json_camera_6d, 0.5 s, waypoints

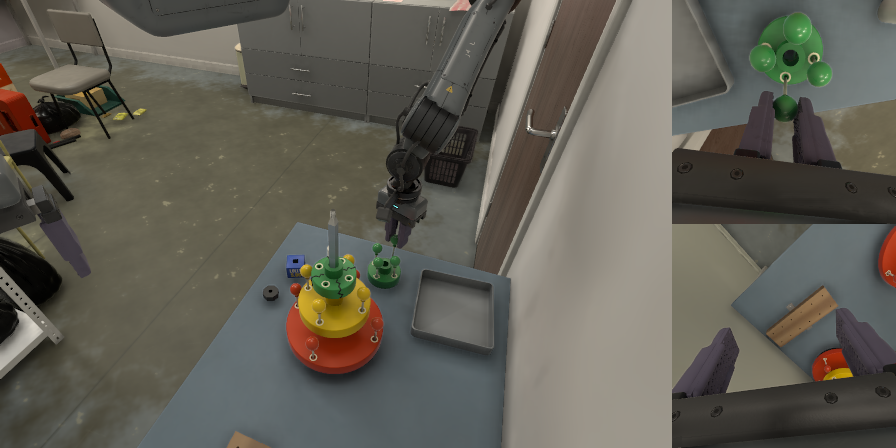R -305 59 357, 1 75 67, 79 -41 45, 94. L 137 31 841, 0 74 67, -73 -45 51, 22. Base. Camera 1429, -1 -75 -67
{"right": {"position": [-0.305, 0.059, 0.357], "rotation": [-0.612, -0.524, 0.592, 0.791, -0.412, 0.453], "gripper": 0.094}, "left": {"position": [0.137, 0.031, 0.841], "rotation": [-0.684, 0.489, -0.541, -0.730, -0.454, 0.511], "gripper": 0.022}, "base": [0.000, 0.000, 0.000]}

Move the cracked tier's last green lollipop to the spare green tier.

{"right": {"position": [-0.305, 0.059, 0.357], "rotation": [-0.612, -0.524, 0.592, 0.791, -0.412, 0.453], "gripper": 0.094}, "left": {"position": [0.137, 0.035, 0.845], "rotation": [-0.686, 0.488, -0.540, -0.728, -0.456, 0.512], "gripper": 0.016}, "base": [0.000, 0.000, 0.000]}
